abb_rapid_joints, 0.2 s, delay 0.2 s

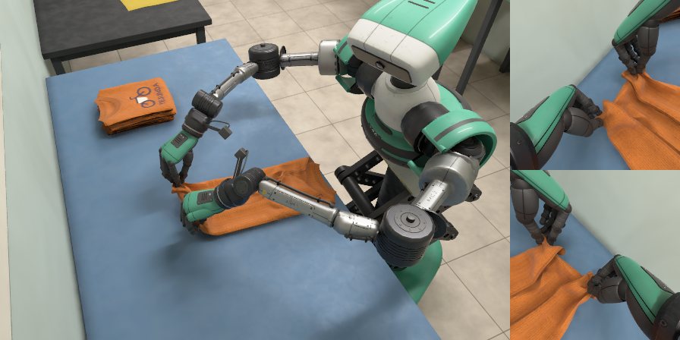R joints 94 35 -70 85 60 -59 30, 699 -78 874, 13 11 -99, 92 35 16, 0, tips 17 41 125, 21 53 126, 4 49 124, -13 47 122, -28 49 109. L joints 111 37 -93 88 68 -49 40, 689 69 877, 14 -12 -98, -92 35 -17, 0, tips 16 -36 125, 22 -53 126, 2 -50 125, -13 -47 122, -28 -49 109. Torso joints 131. Base. Camera 772 727 1753, -23 -64 -73, -94 35 0
T_ROB_R: MoveAbsJ [94.2,35.0,-70.4,84.7,60.1,-58.8,30.4], vmax, fine, tool0;
T_ROB_R: g_MoveTo 0.0;
T_ROB_R: Set_thumb [16.7,41.0,124.7];
T_ROB_R: Set_index [21.3,52.8,126.4];
T_ROB_R: Set_middle [4.0,49.0,124.4];
T_ROB_R: Set_ring [-12.6,47.3,121.7];
T_ROB_R: Set_little [-27.5,49.0,109.5];
T_ROB_L: MoveAbsJ [110.7,37.5,-93.3,87.9,68.3,-48.5,40.4], vmax, fine, tool0;
T_ROB_L: g_MoveTo 0.3;
T_ROB_L: Set_thumb [15.8,-35.9,124.8];
T_ROB_L: Set_index [22.0,-52.6,126.4];
T_ROB_L: Set_middle [1.6,-49.7,125.0];
T_ROB_L: Set_ring [-12.9,-46.6,121.7];
T_ROB_L: Set_little [-27.9,-48.8,109.5];
Set_torso [131.0];
Set_base [0.0,0.0,0.0];

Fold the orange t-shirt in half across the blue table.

T_ROB_R: MoveAbsJ [92.5,42.0,-69.6,99.6,49.7,-58.0,40.8], vmax, fine, tool0;
T_ROB_R: Set_thumb [21.5,83.8,98.0];
T_ROB_R: Set_index [18.4,25.4,112.8];
T_ROB_R: Set_middle [4.9,39.0,118.8];
T_ROB_R: Set_ring [-12.6,47.5,121.7];
T_ROB_R: Set_little [-27.5,48.9,109.5];
T_ROB_L: MoveAbsJ [111.4,45.3,-92.6,102.0,54.7,-48.3,52.0], vmax, fine, tool0;
T_ROB_L: g_MoveTo 0.0;
T_ROB_L: Set_thumb [21.1,-79.8,99.2];
T_ROB_L: Set_index [17.7,-25.0,111.8];
T_ROB_L: Set_middle [4.7,-38.7,118.7];
T_ROB_L: Set_ring [-12.9,-46.5,121.7];
T_ROB_L: Set_little [-27.8,-48.8,109.5];
